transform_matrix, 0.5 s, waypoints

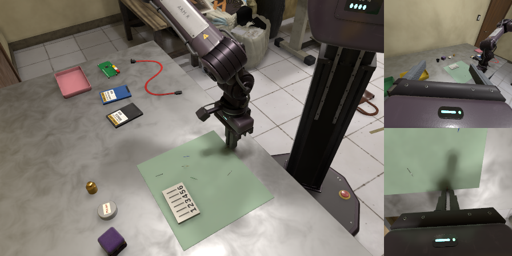R 280 -251 14, 0 0 -100, -60 -80 0, 8. L 482 98 323, 25 -95 -18, -96 -26 2, 110. Camera 815 -111 624, -64 -31 -71, -39 92 -5
right matrix: 0.798 -0.603 -0.002 0.280 -0.603 -0.798 -0.002 -0.251 0.000 0.002 -1.000 0.014; gripper: 0.008
left matrix: 0.067 -0.965 0.254 0.482 -0.170 -0.262 -0.950 0.098 0.983 0.020 -0.182 0.323; gripper: 0.110

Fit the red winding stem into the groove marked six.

right matrix: 0.797 -0.604 -0.004 0.278 -0.604 -0.797 -0.001 -0.249 -0.002 0.003 -1.000 0.012; gripper: 0.009
left matrix: 0.066 -0.965 0.255 0.482 -0.170 -0.262 -0.950 0.098 0.983 0.019 -0.181 0.323
